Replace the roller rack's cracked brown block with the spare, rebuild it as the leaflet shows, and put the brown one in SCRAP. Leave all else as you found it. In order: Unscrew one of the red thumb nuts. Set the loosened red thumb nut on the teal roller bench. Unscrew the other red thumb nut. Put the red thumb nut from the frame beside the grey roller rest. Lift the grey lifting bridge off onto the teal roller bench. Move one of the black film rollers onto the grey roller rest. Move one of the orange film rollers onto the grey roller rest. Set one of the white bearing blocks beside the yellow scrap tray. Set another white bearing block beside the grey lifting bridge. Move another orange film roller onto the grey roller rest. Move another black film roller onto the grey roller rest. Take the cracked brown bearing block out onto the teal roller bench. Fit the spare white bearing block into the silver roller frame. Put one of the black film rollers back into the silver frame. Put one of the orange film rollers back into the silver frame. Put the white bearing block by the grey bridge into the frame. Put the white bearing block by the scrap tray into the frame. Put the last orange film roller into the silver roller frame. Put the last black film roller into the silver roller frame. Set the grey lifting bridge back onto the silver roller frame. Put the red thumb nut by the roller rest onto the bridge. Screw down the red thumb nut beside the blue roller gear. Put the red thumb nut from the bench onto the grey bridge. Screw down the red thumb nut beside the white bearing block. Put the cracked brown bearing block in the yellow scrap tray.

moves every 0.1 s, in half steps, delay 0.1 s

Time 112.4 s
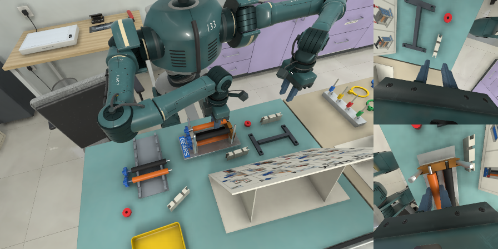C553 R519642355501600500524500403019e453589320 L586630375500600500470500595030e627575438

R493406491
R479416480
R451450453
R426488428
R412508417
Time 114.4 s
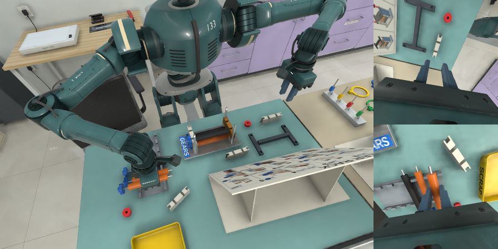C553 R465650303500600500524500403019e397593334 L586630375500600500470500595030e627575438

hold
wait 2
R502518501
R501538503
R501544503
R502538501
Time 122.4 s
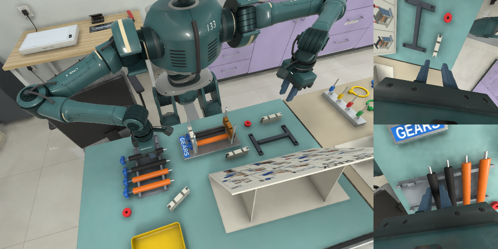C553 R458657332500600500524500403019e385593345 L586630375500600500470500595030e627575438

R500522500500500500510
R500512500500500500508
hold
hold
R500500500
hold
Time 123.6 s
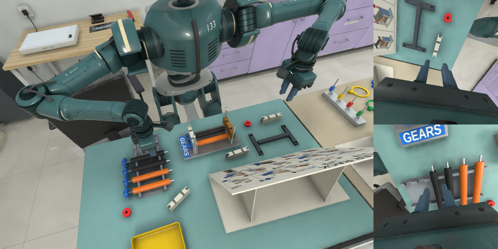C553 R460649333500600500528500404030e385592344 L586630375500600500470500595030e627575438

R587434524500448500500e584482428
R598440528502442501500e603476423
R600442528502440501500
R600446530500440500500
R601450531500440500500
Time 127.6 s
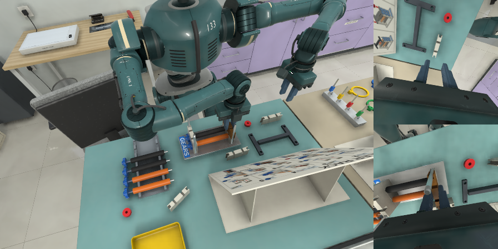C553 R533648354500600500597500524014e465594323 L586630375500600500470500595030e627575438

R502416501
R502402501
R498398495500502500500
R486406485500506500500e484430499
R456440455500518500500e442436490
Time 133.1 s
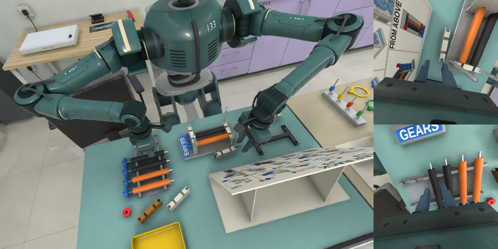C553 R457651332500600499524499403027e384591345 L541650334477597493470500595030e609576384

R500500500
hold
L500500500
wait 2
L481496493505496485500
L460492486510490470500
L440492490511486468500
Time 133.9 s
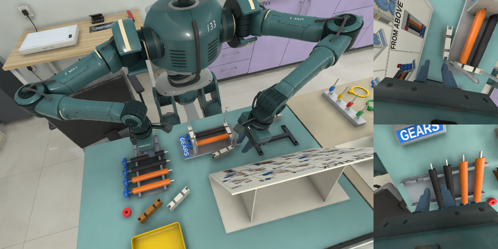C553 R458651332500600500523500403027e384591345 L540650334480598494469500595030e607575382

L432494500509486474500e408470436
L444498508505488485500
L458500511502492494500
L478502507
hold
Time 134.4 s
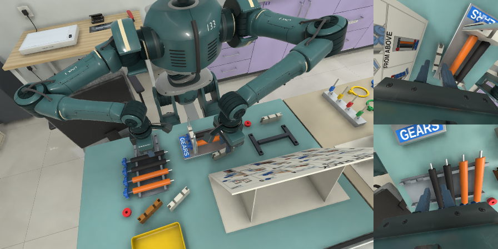C553 R457651332500600500524500403027e384591345 L525648334500600500459500591030e588569368

hold
hold
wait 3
L500516500
L500532500
L499542502
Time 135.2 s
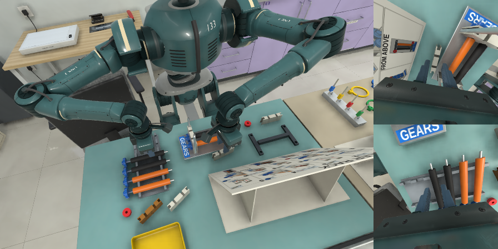C553 R457651332500600500524500403027e384591345 L524650334500600500458500591030e587570367

L500544500
L500540500
L500528500500500500477
L500516500
hold
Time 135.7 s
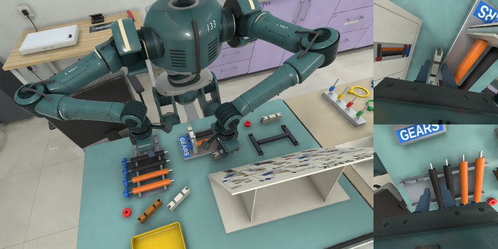C553 R457651332500600500523500403027e384591345 L524660334500600500459500591027e586576366

hold
hold
hold
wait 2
L500468500
L500432500
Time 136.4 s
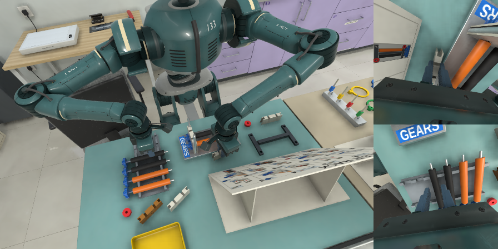C553 R457651332500600500523500403027e384591345 L524661334500600500459500591014e586576366

L500406500
L500396500e508440520
L500390500
L499392502500502500500
L503404510500522500500
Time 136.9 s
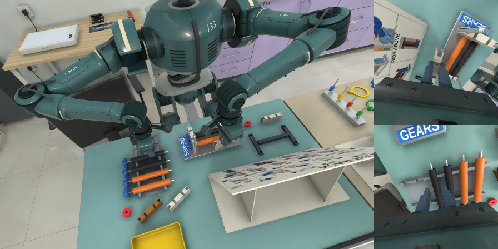C553 R457652332500600500524500403027e384591345 L524637334500600500459500591014e588563370

L508420520502548501500
L511452529503570499500
L513484534501584498500
L515502537500590500500
L515506537500592500500e529514514
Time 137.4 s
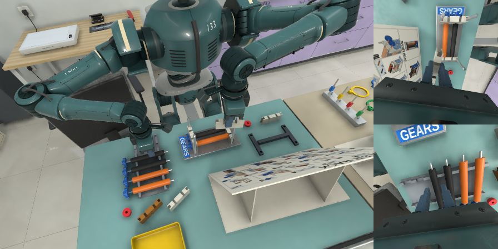C553 R457651332500600500524500403027e384591345 L526620340500600500505500600014e593558375

L515506537501592498500e525514513
L514506539501592498500e524514515
L515508537500592500500e524518515
L513506534500588500500e524516515
L511506529503570499500
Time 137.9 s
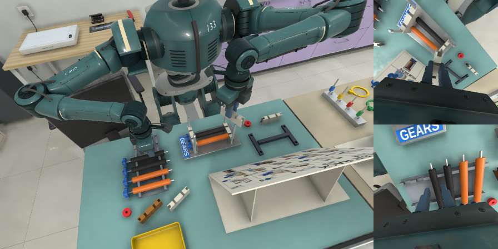C553 R457651332500600500523500403027e384591345 L530621350500600499579501561014e600562379

L509506522503550499500
L505502510500528500500
L501500503
hold
hold
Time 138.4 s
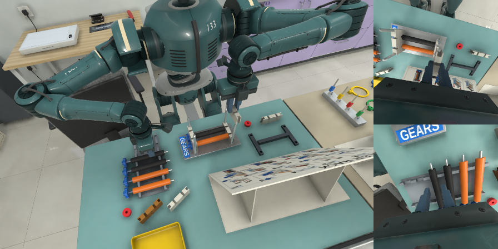C553 R457651332500600500523500403027e384591345 L532622355500600500597500526014e603565381

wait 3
L499502502
L501506504
L500508506
L499508508502500501500
L497510508
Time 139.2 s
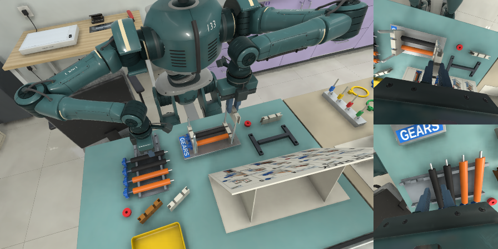C553 R457651332500600500524500403027e384591345 L532624356500600500597500526014e603565381

L498510506
L499510502
L500510500
L500510500
L500510500
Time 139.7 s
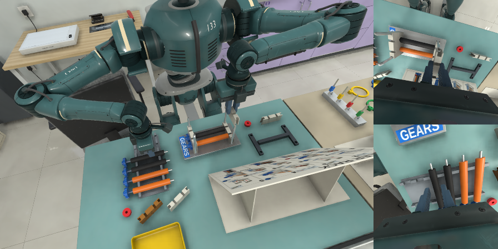C553 R457651332500600500524500403027e384591345 L532626356500600500597500526014e603567380

L500510500
L500510500
L500512500
L500510500
L501506498
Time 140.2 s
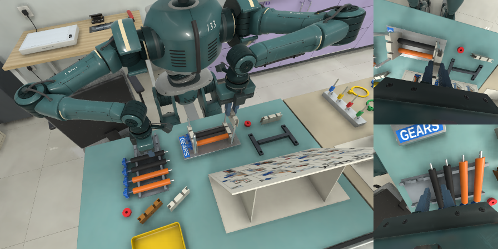C553 R457651332500600500524500403027e384591345 L532629357500600501597500526014e603568380

hold
hold
L500520500
L500542500
L500554500
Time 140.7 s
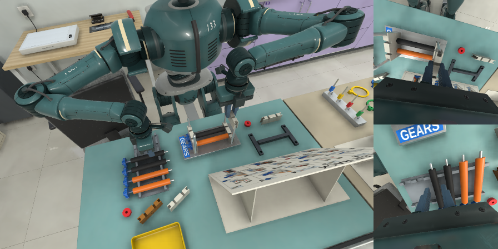C553 R457651332500600500523500403027e384591345 L532633357500600500597500526014e604570380

L500552500e496522492
L502552501e496518494
L500550500e499522496
L500538500
L500522500
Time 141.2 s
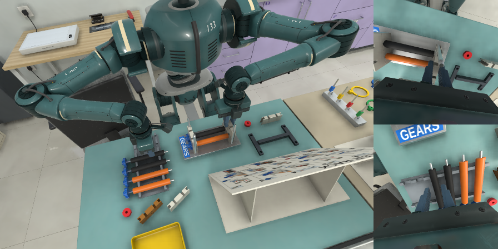C553 R457652332500600500524500403027e384591345 L532646357499600501597500526014e603576378

L500510500
L500504500
hold
hold
hold
L500500500
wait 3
L500500500500500500516
hold
hold
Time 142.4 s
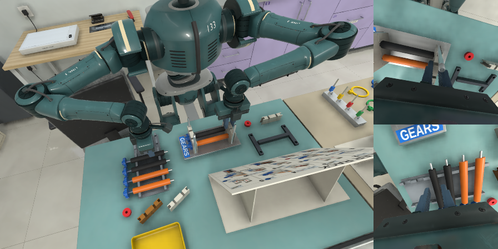C553 R457651332500600500523500403027e384591345 L532648357500600500597500526017e603578378

hold
hold
hold
R500522500
R502542501
R502546501
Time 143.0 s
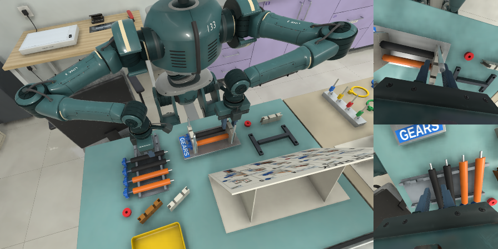C553 R457653332500600500523500403027e385592345 L532648357499600500597500526030e603578378

R502538501498500499488
R499522502
hold
hold
hold
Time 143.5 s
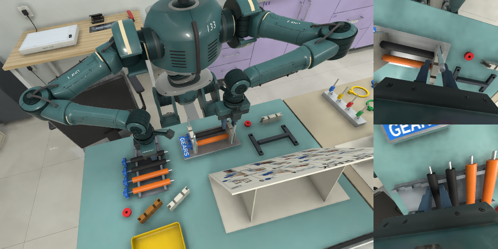C553 R458661332500600500524500403019e385595345 L532648357499600500597500526030e603578378

hold
R500472500 L500474500
R501442498 L500446500
R508418501 L503420503500498500500
R521406505 L511414506500490500500
R551406511 L545450516501458498500
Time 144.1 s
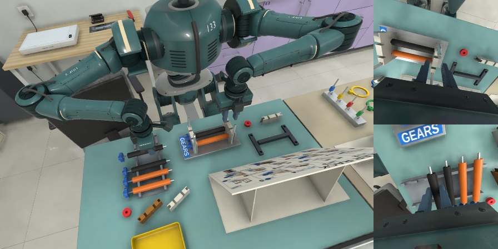C553 R459648333500600499523499403019e385592345 L532635357499600500596501527030e604573379

R576412518e577470431 L583498529501426498500e561494574
R594418522e598464424 L606534537500406500500e573516595
R600426524499498502500e612462429 L608548537499402502500e571528607
R607450527e623470437 L605554539500402500500
R617476528e630478448 L605554539500402500500
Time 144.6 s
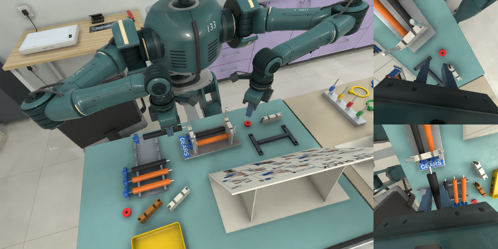C553 R481626338500600499524500403019e405583328 L556639365500600500553500585030e619572400

R623492530 L599550537500408500500
R623498530501498498500 L590544533501418498500
R614500527 L571536527501436498500
R598502523 L551524518500454500500
R573506517 L526512509500474500500
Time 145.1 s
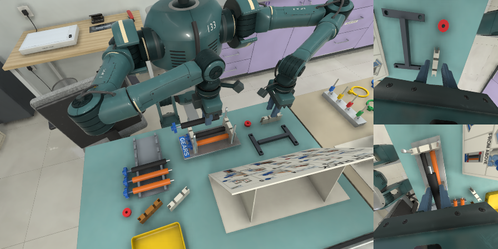C553 R513624345499600500525501403019e441579319 L579650373500600500482500598030e628582427

R547508510 L508504503
R522504503
hold
R500500500
hold
hold
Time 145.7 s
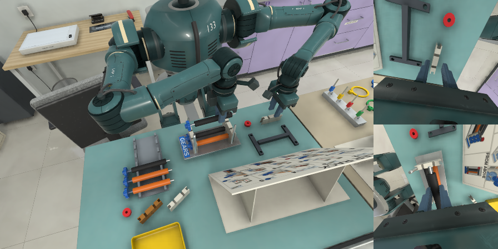C553 R522625347500600500525500403019e453580320 L581651374500600500475500597030e628583431

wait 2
R501520496
R502544494498502499500
R500558494
R501560498
R500554500
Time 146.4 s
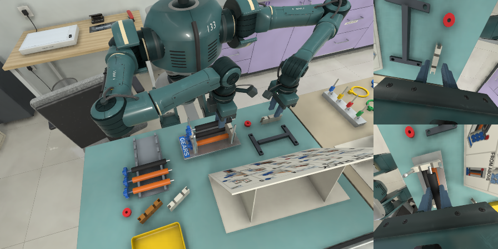C553 R522633346500600500524499403019e452584320 L581651374500600500475500597030e628583431

R500544500
R500532500
R499526502
R500522500
R500520500
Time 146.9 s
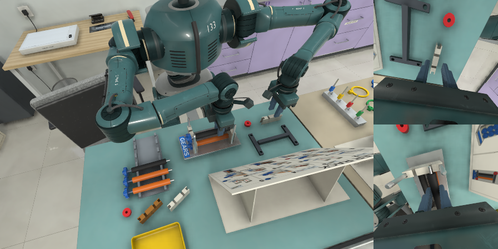C553 R522644346500600499524499403019e452590320 L581651374500600500475500597030e628583431

hold
R500502500
hold
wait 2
R500500500500500500510
R500500500500500500508
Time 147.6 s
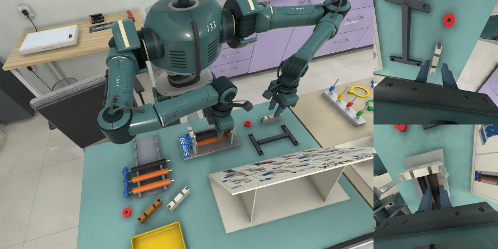C553 R522647346500600499524499403019e452591320 L581651374500600500475500597030e628583431

hold
hold
hold
hold
R500474500
R500446500
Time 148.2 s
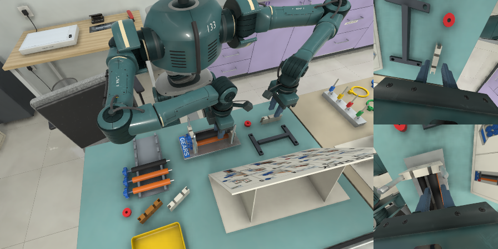C553 R522647346500600499524499403027e452591320 L581651374500600500475500597030e628583431

R498422499
R490414492
R464432470
R434458447
R413480434
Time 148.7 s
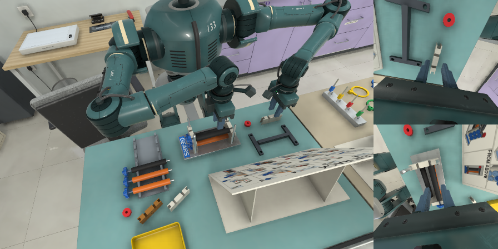C553 R519629344501600499524499403027e448582319 L581651374500600500475500597030e628583431

R408494430
R409510428501500503500
R410526431
R415544434e409520525
R418558438e417520531
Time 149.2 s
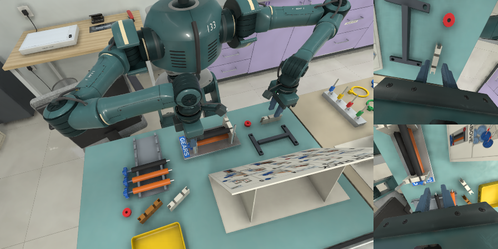C553 R494629325500600500524500403027e420584322 L581651374500600500475500597030e628583431

R420564438
R422564439
R429560443
R435554450
R450542461
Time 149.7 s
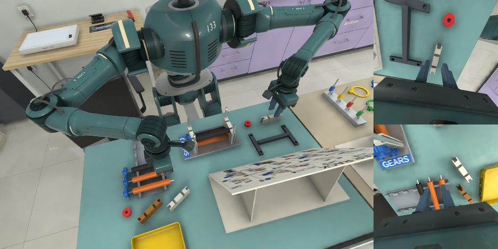C553 R473645309500600500524500403027e402590331 L581651374500600500475500597030e628583431

R465530473
R482516485500502500500
hold
hold
hold
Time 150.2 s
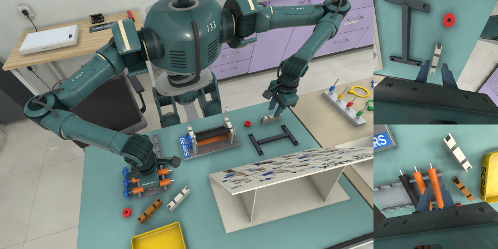C553 R464652303500600500523500403027e397592334 L581651374500600500475500597030e628583431

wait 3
R502520501
R504540501
R503546503
R502538501500500500488
R502522501
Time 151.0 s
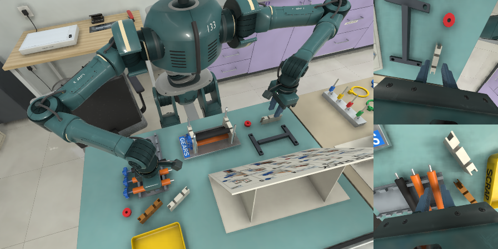C553 R465658303500600500523500403027e398595334 L581651374500600500475500597030e628583431

hold
R500500500
hold
hold
hold
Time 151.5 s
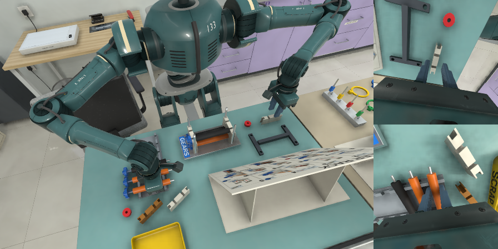C553 R465661303500600500523500403019e398596334 L581651374500600500475500597030e628583431

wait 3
R500474500
R500446500
R504422506
R514410513e505464493
R537414534e520464484
